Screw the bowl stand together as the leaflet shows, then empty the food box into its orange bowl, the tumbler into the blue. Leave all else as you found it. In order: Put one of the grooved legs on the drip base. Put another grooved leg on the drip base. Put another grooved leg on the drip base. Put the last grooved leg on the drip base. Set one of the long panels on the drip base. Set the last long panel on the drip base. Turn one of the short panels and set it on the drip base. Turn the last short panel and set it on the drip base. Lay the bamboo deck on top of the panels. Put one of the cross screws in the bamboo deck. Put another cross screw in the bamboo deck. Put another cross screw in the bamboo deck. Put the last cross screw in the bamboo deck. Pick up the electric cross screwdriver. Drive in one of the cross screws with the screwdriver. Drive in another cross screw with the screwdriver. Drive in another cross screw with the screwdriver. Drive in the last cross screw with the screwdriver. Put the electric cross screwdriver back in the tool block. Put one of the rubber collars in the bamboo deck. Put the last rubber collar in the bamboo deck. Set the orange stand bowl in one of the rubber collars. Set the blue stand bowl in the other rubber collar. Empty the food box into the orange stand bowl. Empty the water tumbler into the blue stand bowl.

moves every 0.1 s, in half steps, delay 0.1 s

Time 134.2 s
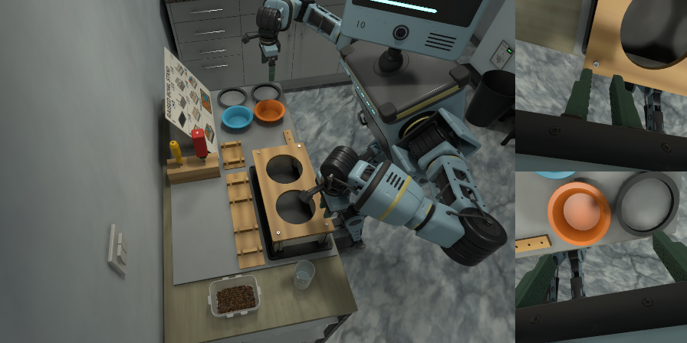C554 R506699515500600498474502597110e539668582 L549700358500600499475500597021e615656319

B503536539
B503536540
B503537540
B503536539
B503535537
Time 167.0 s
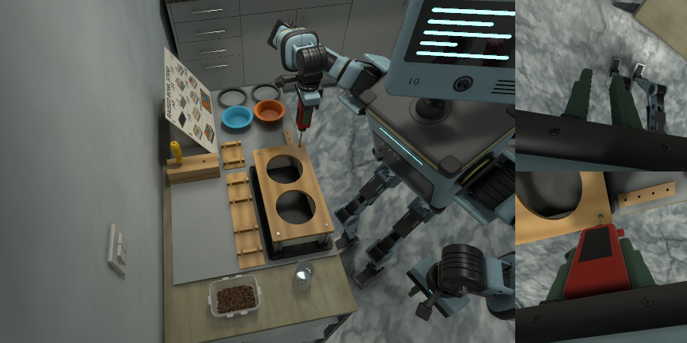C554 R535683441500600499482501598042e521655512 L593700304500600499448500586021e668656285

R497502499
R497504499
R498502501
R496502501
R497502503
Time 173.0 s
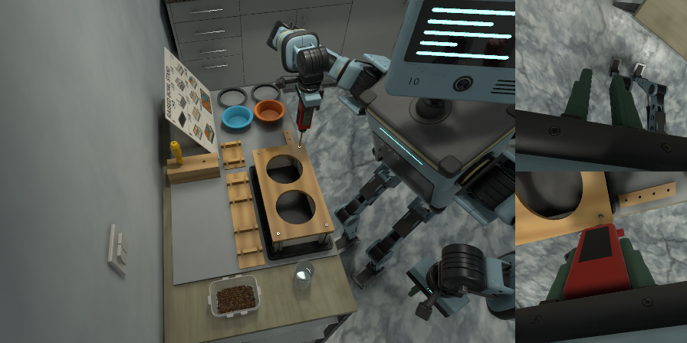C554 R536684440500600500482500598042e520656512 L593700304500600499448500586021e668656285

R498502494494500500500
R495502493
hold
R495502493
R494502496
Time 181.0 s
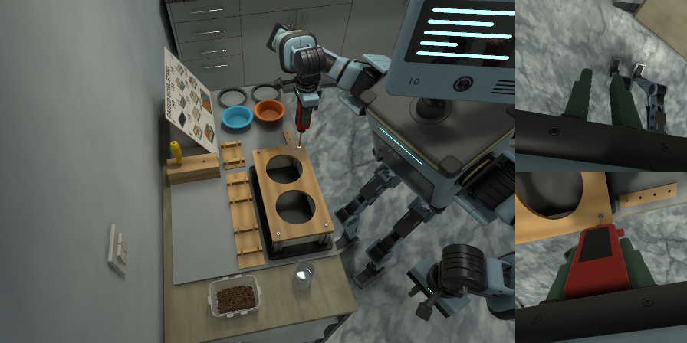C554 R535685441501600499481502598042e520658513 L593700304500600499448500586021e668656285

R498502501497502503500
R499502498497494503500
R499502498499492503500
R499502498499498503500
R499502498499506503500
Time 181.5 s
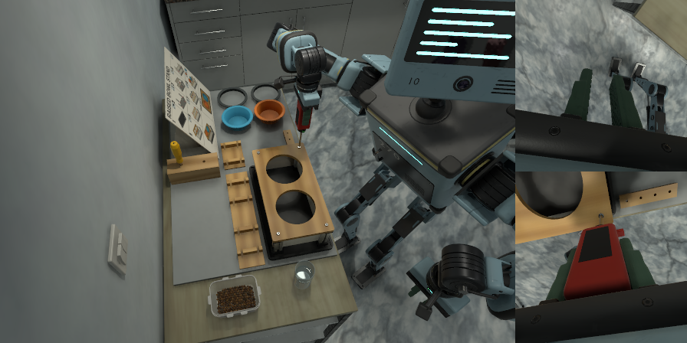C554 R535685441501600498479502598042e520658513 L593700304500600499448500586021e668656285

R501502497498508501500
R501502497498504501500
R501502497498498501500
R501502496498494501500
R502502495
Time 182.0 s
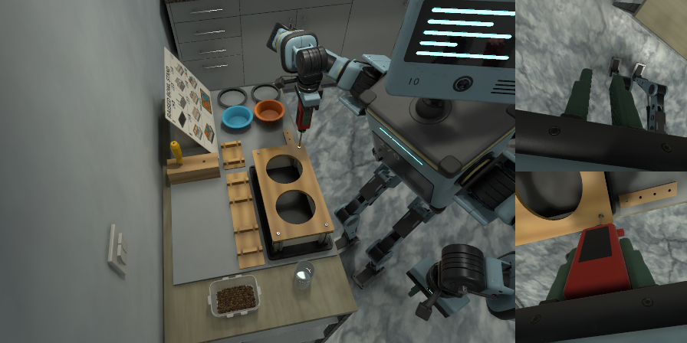C554 R535685441500600498481502598042e520658513 L593700304500600499448500586021e668656285

R500502494
hold
hold
hold
R501504496496504499500
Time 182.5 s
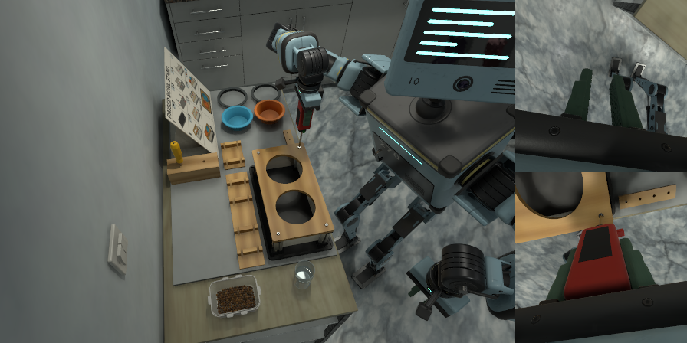C554 R535685441500600499479501598042e520658512 L593700304500600499448500586021e668656285

R501506496496506499500
hold
R499508496
hold
hold
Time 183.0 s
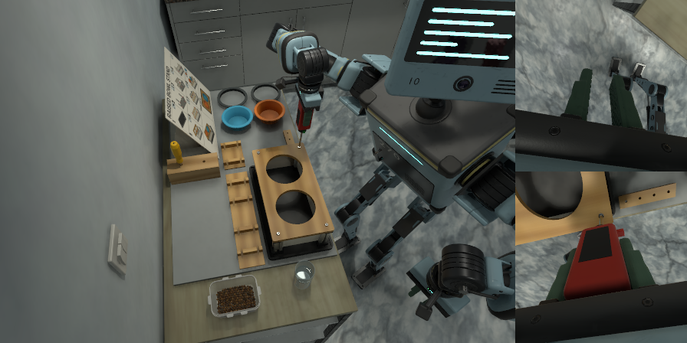C554 R536685441499600499481501598042e520658512 L593700304500600499448500586021e668656285

R499510496
hold
hold
R499508496
R499508498
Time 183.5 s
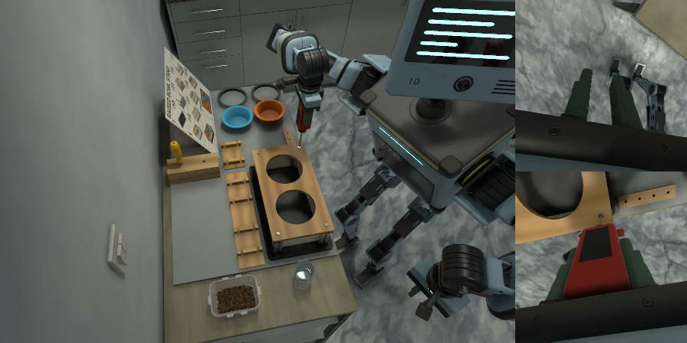C554 R535685440499600500479500598042e519658511 L593700303500600499448500586021e668656285

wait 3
R499510496
hold
hold
R499508496
hold
hold
R499510496
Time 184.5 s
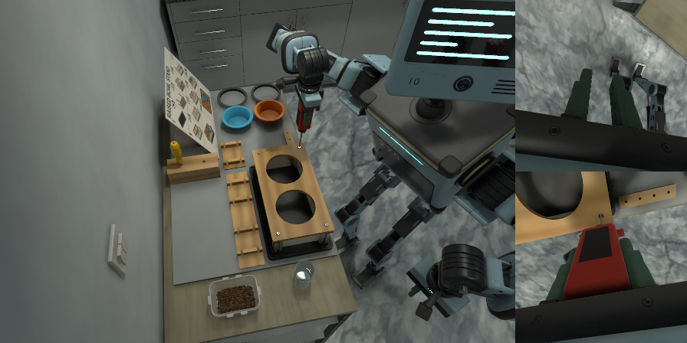C554 R536685441499600499480501598042e520658512 L593700304500600499448500586021e668656285

hold
hold
R499508496
hold
R499510496
hold
hold
R499508496
hold
hold
R499510496
hold
hold
hold
R499508496
hold
hold
R499510496
hold
hold
hold
R499508496
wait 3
R499504496496496499500
R499500496496492499500
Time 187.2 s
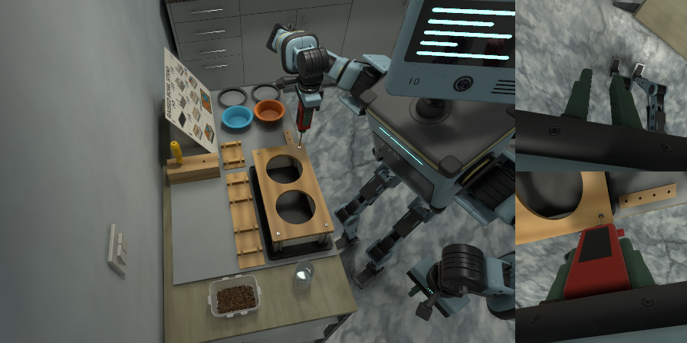C554 R536685441499600499481501598042e520658512 L593700304500600499448500586021e668656285

R499496496496490499500
R501490496496490499500
R501484496
R501482497
hold
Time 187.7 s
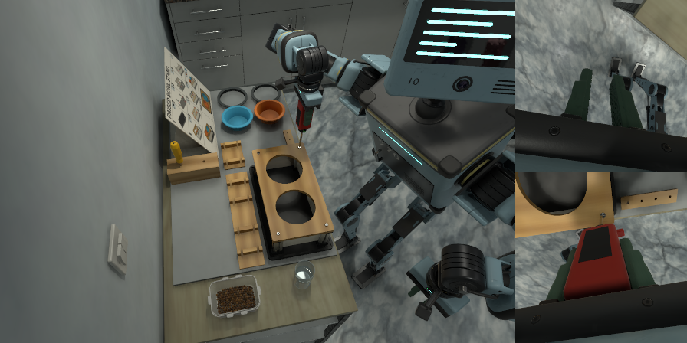C554 R535683440500600497473503596042e520658512 L593700304500600499448500586021e668656285

hold
hold
R497478499
R491458499
R466452493500502500500e506468494
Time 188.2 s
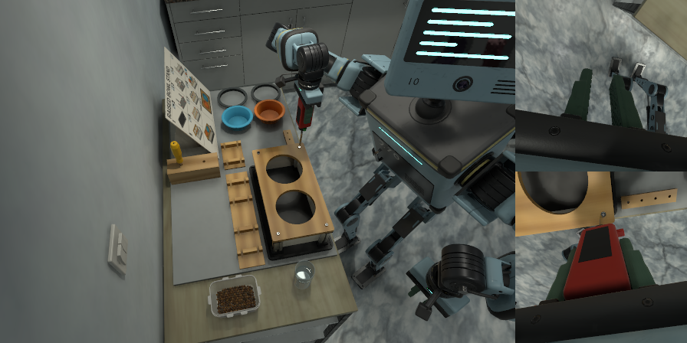C554 R535681440500600497473503596042e520657511 L593700304500600499448500586021e668656285

R440456487500504500500e502474489
R418470485501506497500e500480489
R405488483501506497500e497488484
R400496482502506499500e493492479
R402502482502506499500e494488477
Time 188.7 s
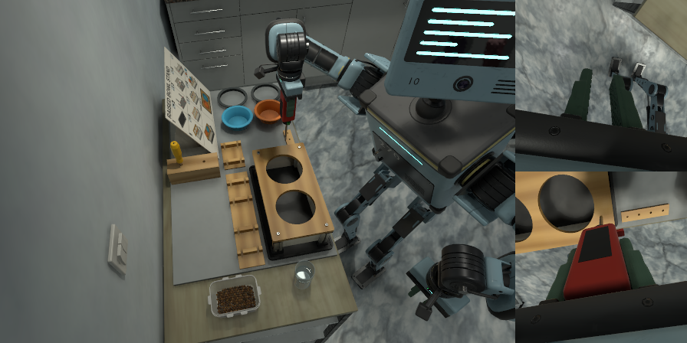C554 R518672437502600497477503597042e520651508 L593700304500600499448500586021e668656285

R414516484501506502500e494496483
R428534488501506502500e490508484
R457540492e491516493
R483538495e496514501
R497522499
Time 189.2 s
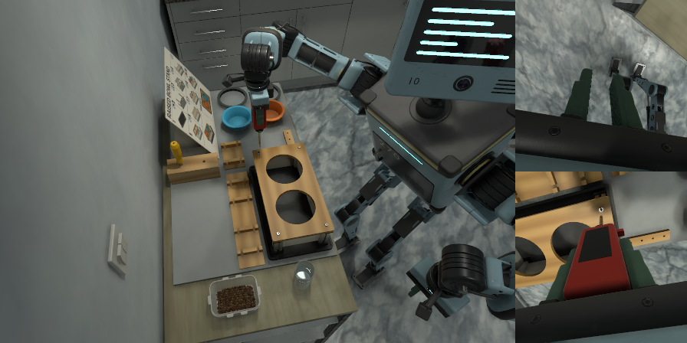C554 R498677433502600498482502598042e517652503 L593699304500600499448500586021e668656285

hold
R502498499
hold
hold
hold
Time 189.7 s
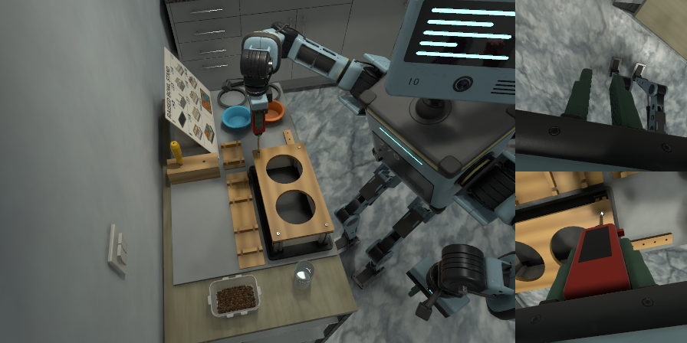C554 R498681433501600498482502598042e517653504 L593700304500600499448500586021e668656285

R500498500
R499500503
R497502503
hold
R500500500
hold
R500500500
R500502500
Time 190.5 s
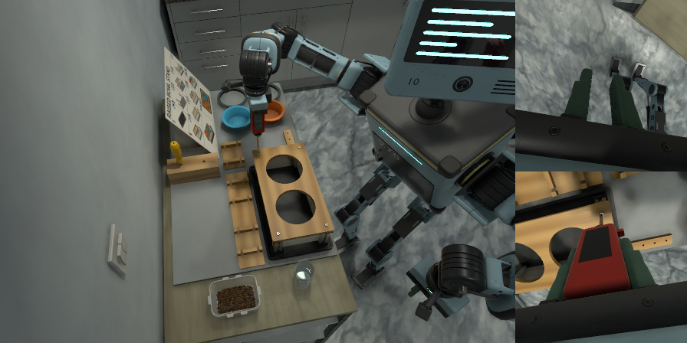C554 R497681434501600498482502598042e517653504 L593700304500600499448500586021e668656285

hold
hold
R500500500
hold
R502500499
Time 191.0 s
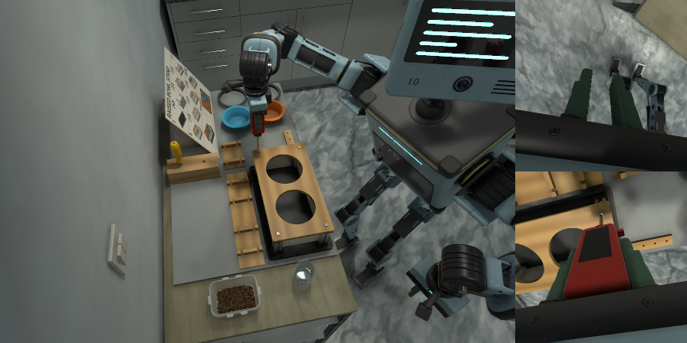C554 R497682434501600498482502598042e517654504 L593700304500600499448500586021e668656285

hold
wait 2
R500500500
hold
R501500502
R501500502
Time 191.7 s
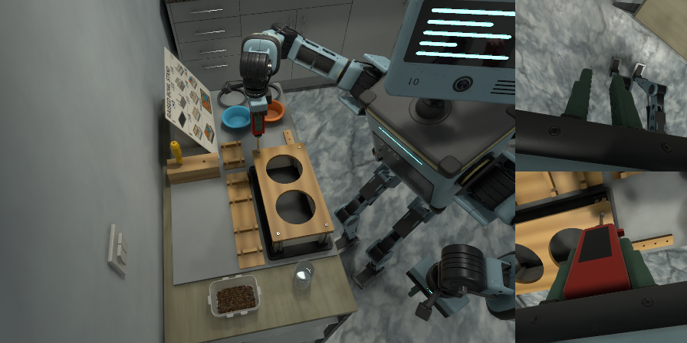C554 R497682433501600498482502598042e517654504 L593700304500600499448500586021e668656285

R500500500
hold
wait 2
R500500500
R500502500
R500504500
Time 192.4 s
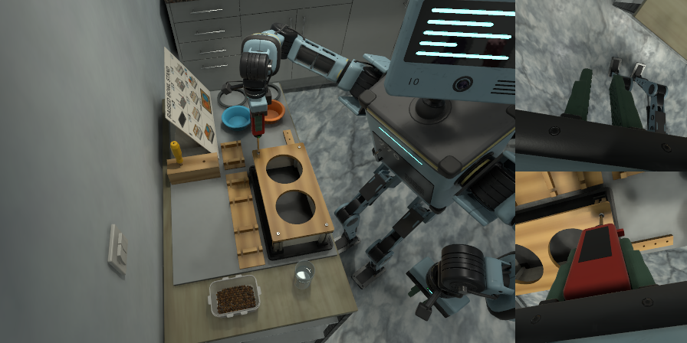C554 R497683434501600498482502598042e517654505 L593700304500600499448500586021e668656285

R500506500
R500506500
hold
hold
hold
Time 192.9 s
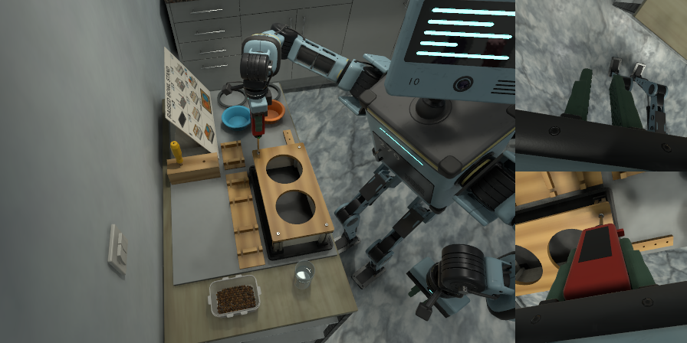C554 R497683434501600498482502598042e517655505 L593700304500600499448500586021e668656285

hold
hold
hold
R501504502
R503504501
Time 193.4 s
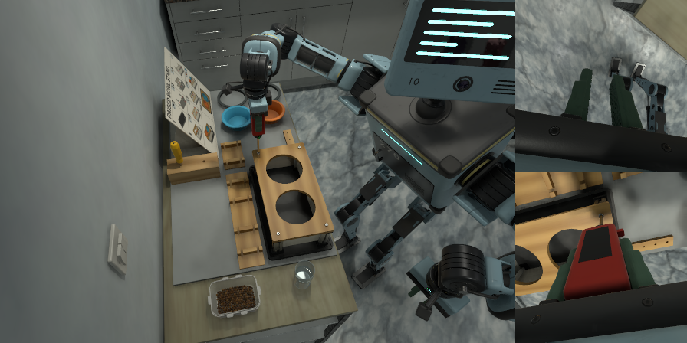C554 R497684434501600498482502598042e517655505 L593700304500600499448500586021e668656285

R501504497
R501504496
hold
R497504497
hold
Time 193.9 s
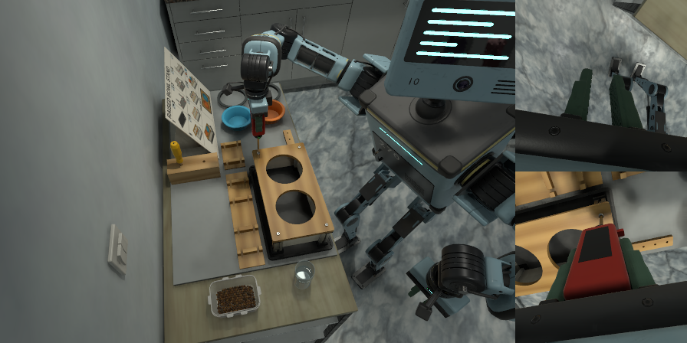C554 R497684433501600499482501598042e517654504 L593700304500600499448500586021e668656285

R496504499
R496504501
R499504503
R499504503
R499504504
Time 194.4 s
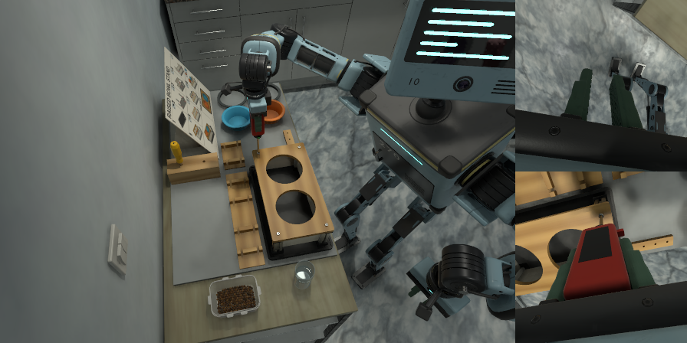C554 R497684434502600498482502598042e517655505 L593700304500600499448500586021e668656285

hold
R501502502
R503504501
hold
R504504501
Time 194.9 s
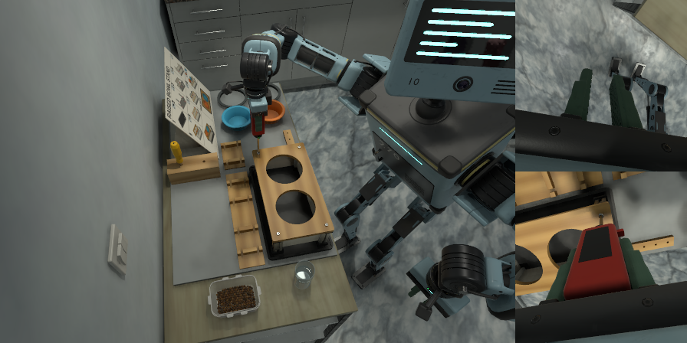C554 R497684434501600498482503598042e517655506 L593700304500600499448500586021e668656285

hold
R504502499
R503502497
R502504495
hold
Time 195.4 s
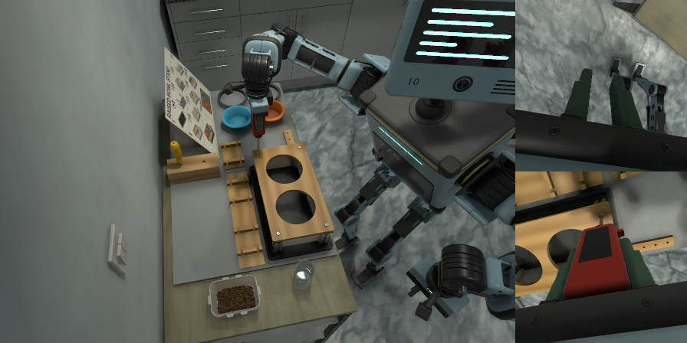C554 R498684434500600499482502598042e517655505 L593700304500600499448500586021e668656285

R501504496
hold
R499502496
R499504496
R497504497
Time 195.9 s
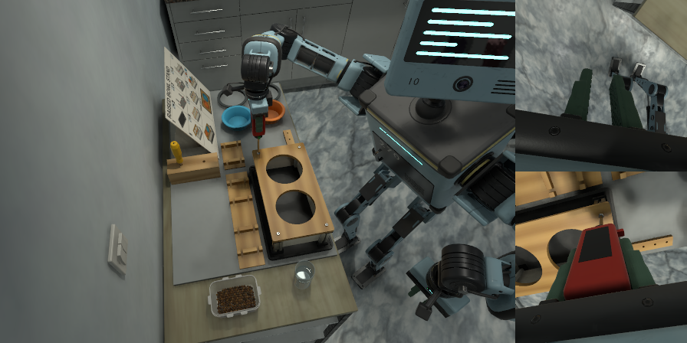C554 R497684433501600499482501598042e517654504 L593700304500600499448500586021e668656285

R497502497
R495502498
hold
R496504499
hold
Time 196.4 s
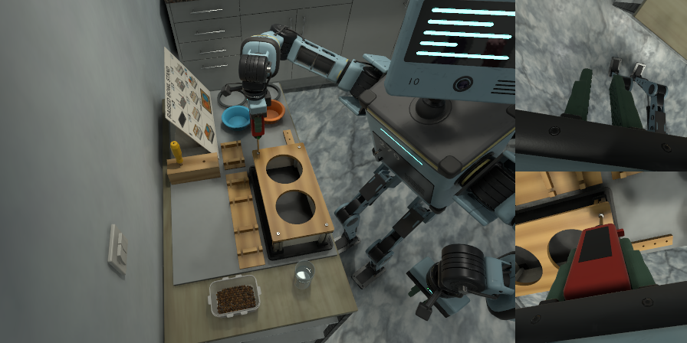C554 R497684433502600499482501598042e517655504 L593700304500600499448500586021e668656285

R496502501
R496502501
R495504504
R497504503
R498502505
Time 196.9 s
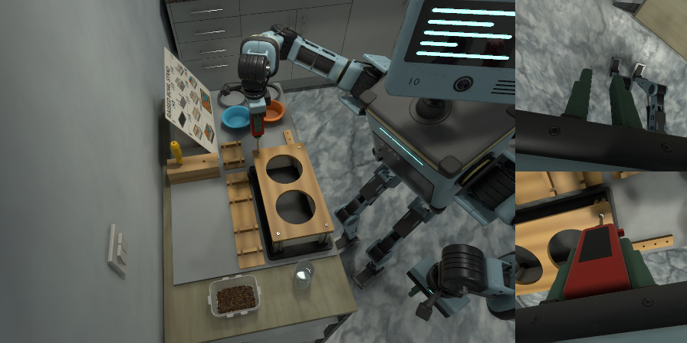C554 R497684434503600498482502598042e517655504 L593700304500600499448500586021e668656285

R499502504
hold
R499504504
R501504504
R503504503
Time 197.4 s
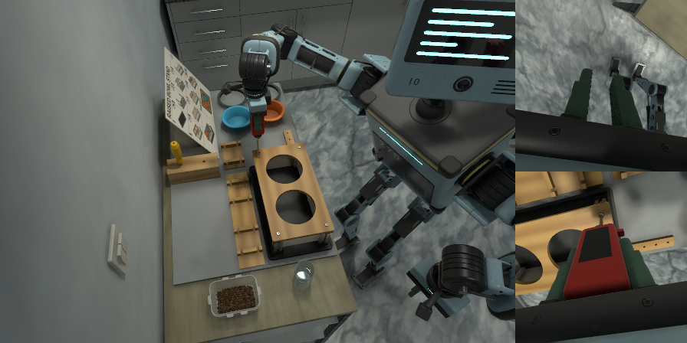C554 R497684434502600497482503598042e517656506 L593700303500600499448500586021e668656285

hold
R501502502
R503502501
R505502502
R504504501
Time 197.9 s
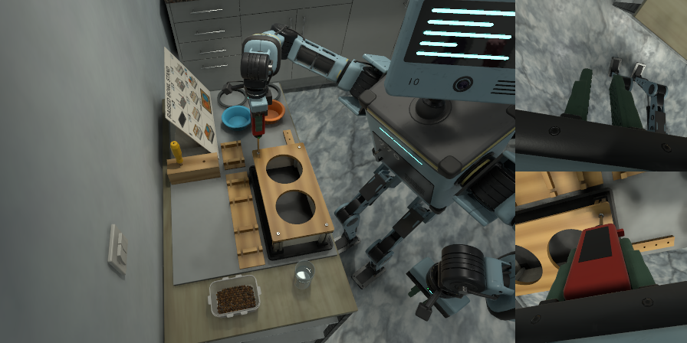C554 R497684434501600497482503598042e518655506 L593700303500600499448500586021e668656285

R504504499
R504502499
R504502499
R503504497
R502502495
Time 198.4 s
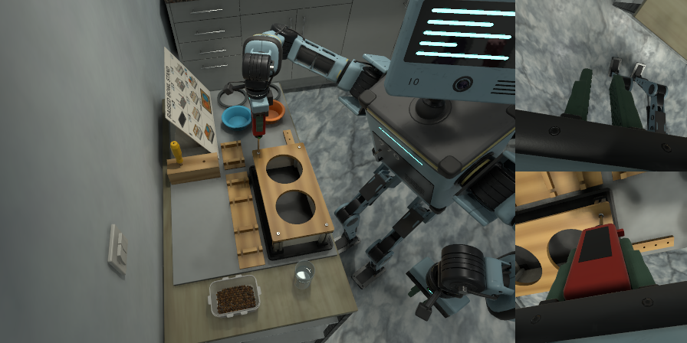C554 R498684434500600498482502598042e517655506 L593700304500600499448500586021e668656285

hold
R503504497
R502504495
R501502496
R499502496
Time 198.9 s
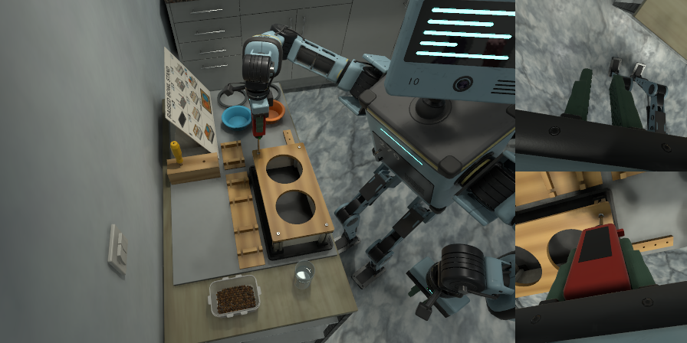C554 R498684433500600499482501598042e517655504 L593700304500600499448500586021e668656285

R501502497
hold
hold
R502502499
hold
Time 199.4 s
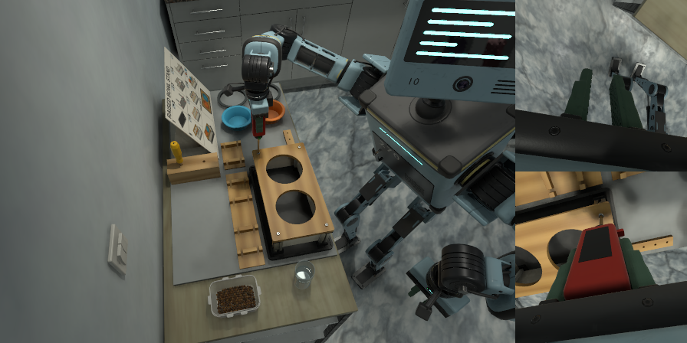C554 R498684433500600499482501598042e517655504 L593700304500600499448500586021e668656285

R499504498
R498502494
R496502495
hold
R497504497
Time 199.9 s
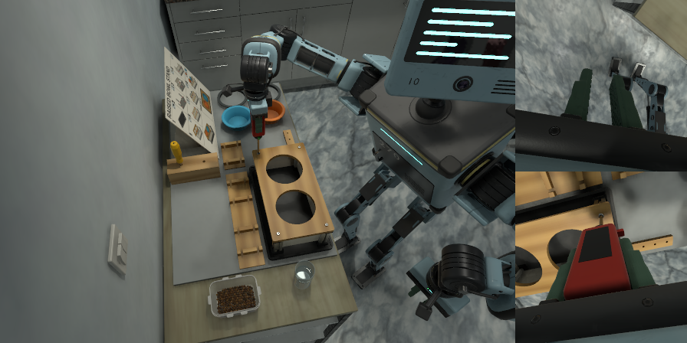C554 R497684433501600500482501598042e517655504 L593700304500600499448500586021e668656285

R496504499
R496502499
R495502498
R496502499
R494502502
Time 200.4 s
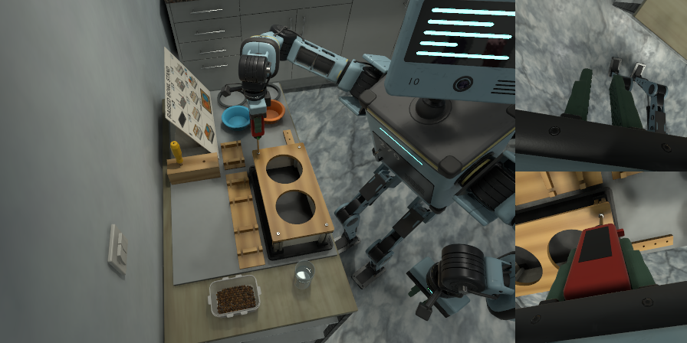C554 R497684433502600499482501598042e517655504 L593700304500600499448500586021e668656285

R496504501
R497504503499500503500
R497502503
R498502505
R498504505
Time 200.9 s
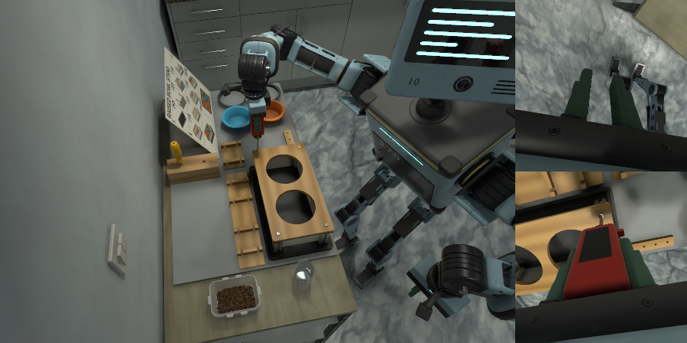C554 R497684434503600498482503598042e517656505 L593700303500600499448500586021e668656285

R499504504
R501504504
hold
R501504504
hold
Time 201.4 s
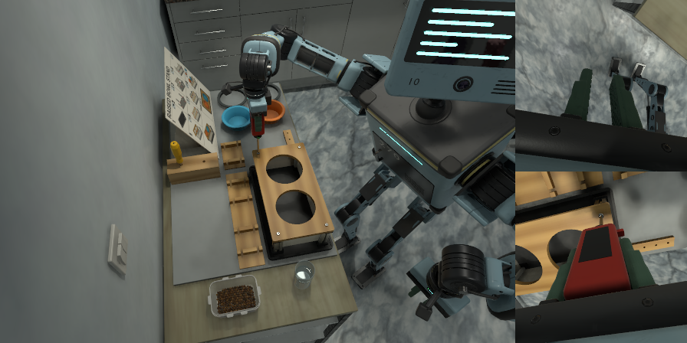C554 R497684434502600497482503598042e517656506 L593700303500600499448500586021e668656285

R503502501
R503502501
R504504501
R504504499
hold
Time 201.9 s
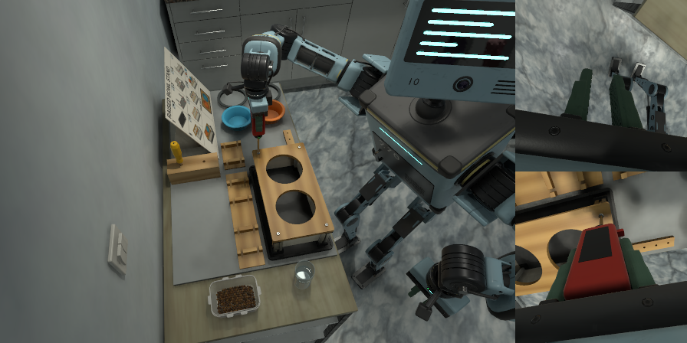C554 R497684434501600497482503598042e517656506 L593700303500600499448500586021e668656285

R501502497
R501504496
R499504496
hold
R498502501499502498500
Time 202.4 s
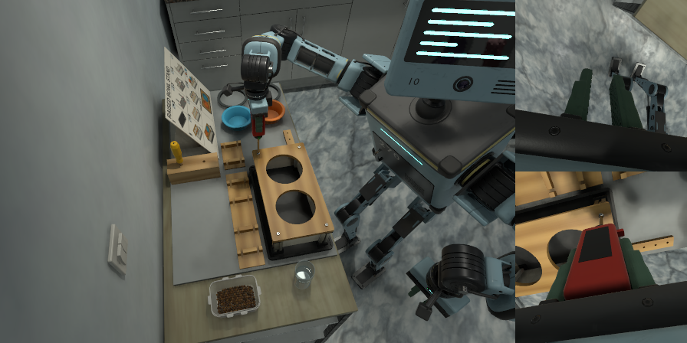C554 R497684433501600499482502598042e517656505 L593700304500600499448500586021e668656285

R499502503499504498500
R500504500
R500504500500496500500
R500502500500492500500
R500502500
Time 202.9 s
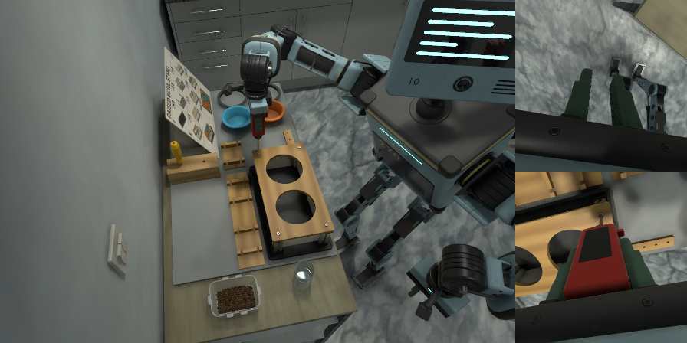C554 R497684434501600498481502598042e517656505 L593700304500600499448500586021e668656285

R500502500500502500500
R498504501500508500500
R500504500
R500502500500498500500
R500502500500492500500
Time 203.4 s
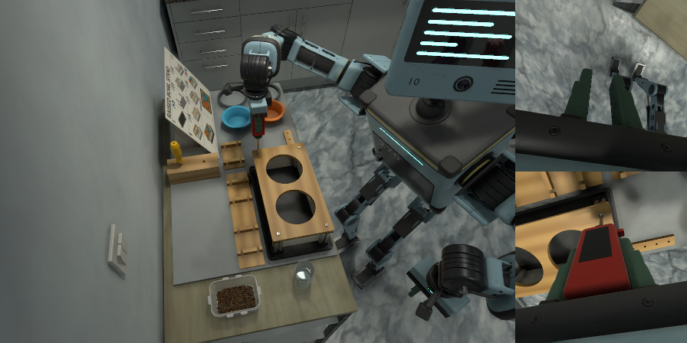C554 R497684434501600498483502599042e517656505 L593700304500600499448500586021e668656285

hold
R500504500500502500500
R500502500500506500500
R501502497499506498500
R501502497499500498500
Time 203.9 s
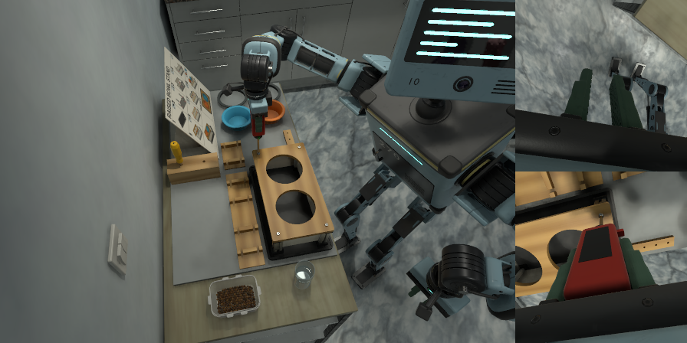C554 R497684434501600498483502598042e517656505 L593700304500600499448500586021e668656285

R499504498500494500500
R501502497500494500500
R501502497499498498500
R499502498499506498500
R497502499499508498500
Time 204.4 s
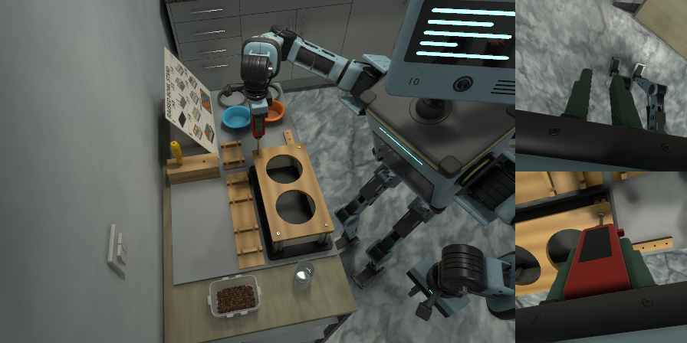C554 R497684433501600499481502598042e517656504 L593700304500600499448500586021e668656285

R498502501
R498502501498496501500
R501502502498492501500
R499504503500496500500
R499502503500504500500
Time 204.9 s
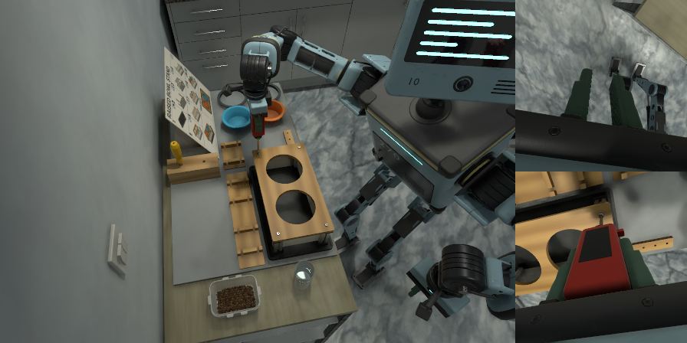C554 R497685434501600498480502598042e517656505 L593700304500600499448500586021e668656285

R500502500500508500500
R501502502
R503502501502496499500
R502502499502492499500
R504502499
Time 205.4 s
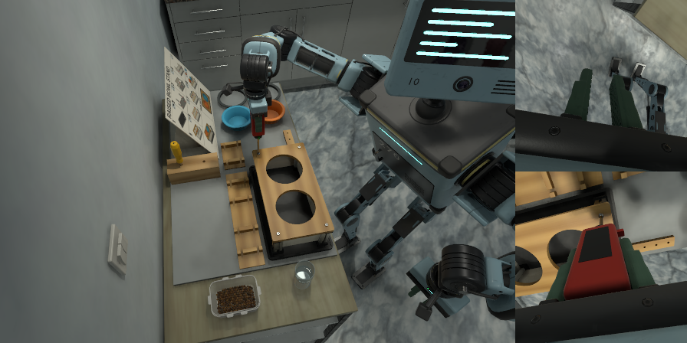C554 R497685434501600498481502598042e517657505 L593700304500600499448500586021e668656285

R504502499500502500500
R502502499499506498500
R502502499501506497500
R501502496501500497500
R501502496499494498500
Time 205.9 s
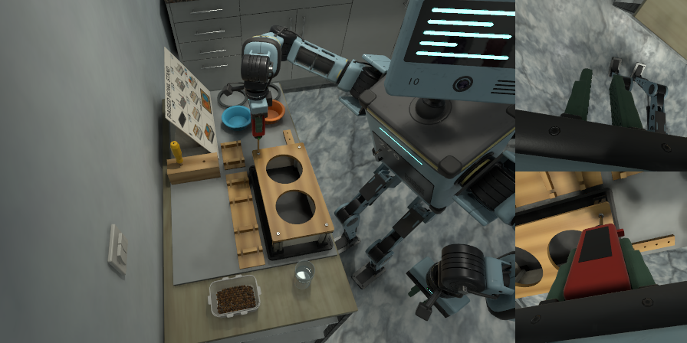C554 R497685434501600498483502599042e517656505 L593700304500600499448500586021e668656285

R499502498499494498500
R499502498
R499502498499506498500
R497502499
R496502501
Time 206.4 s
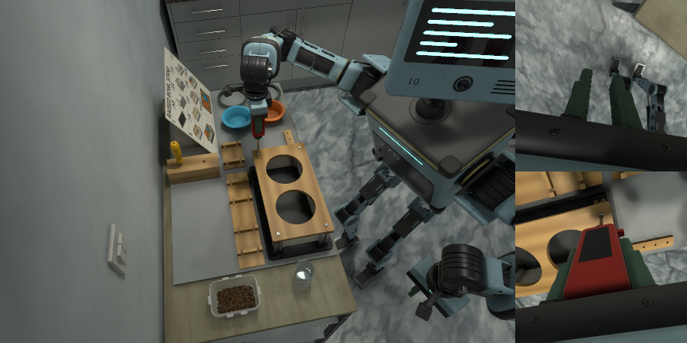C554 R497685433502600499483501598042e516656504 L593700304500600499448500586021e668656285

R496502501498496501500
R498502501498494501500
R499502503
R499502503500504500500
R499504503500508500500
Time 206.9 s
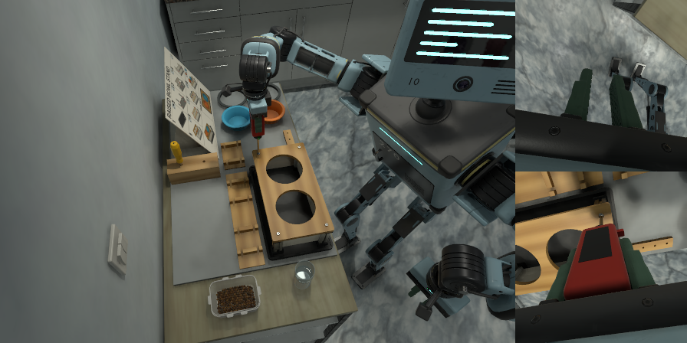C554 R497685434502600498480502598042e517657505 L593700304500600499448500586021e668656285

R501504502
R501502504501496502500
R503502501503492501500
R503502501502496499500
R501504502502504499500
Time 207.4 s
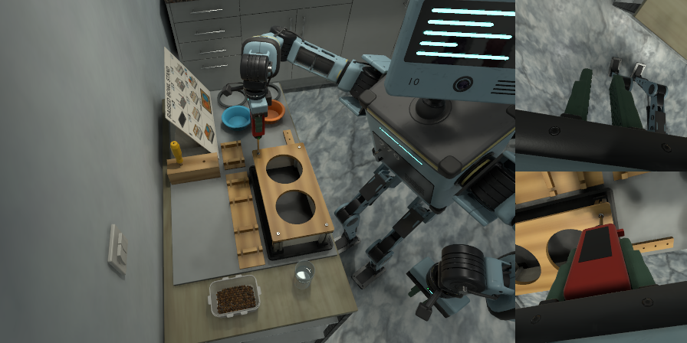C554 R497685434501600498480503598042e517657505 L593700303500600499448500586021e668656285

R503504503502508499500
R504504501
R504502499501500497500
R502502499501494497500
hold
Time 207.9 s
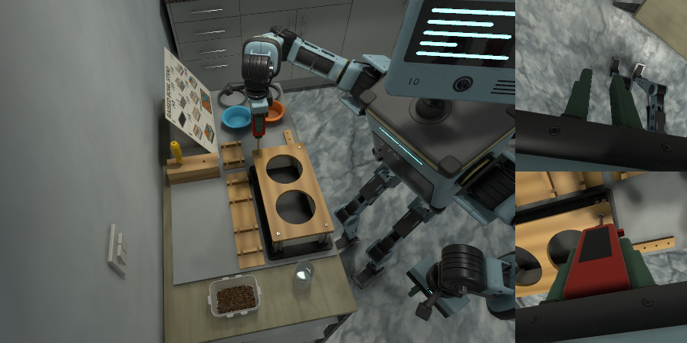C554 R497685434500600498481502598042e517657505 L593700304500600499448500586021e668656285

R503504497501498497500
hold
R501502496
R501502496
R500502494
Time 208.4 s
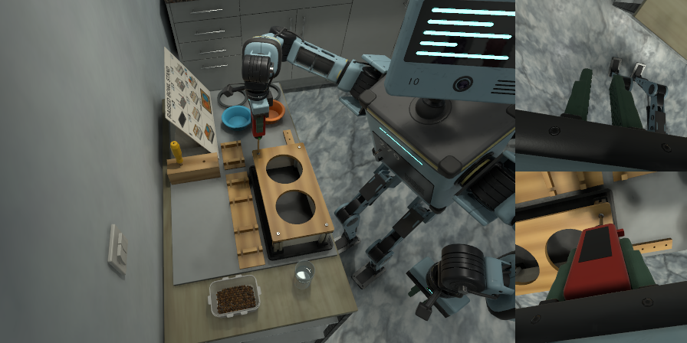C554 R498685433500600499479501598042e517657505 L593700304500600499448500586021e668656285

hold
R499504496
hold
R497502497
hold
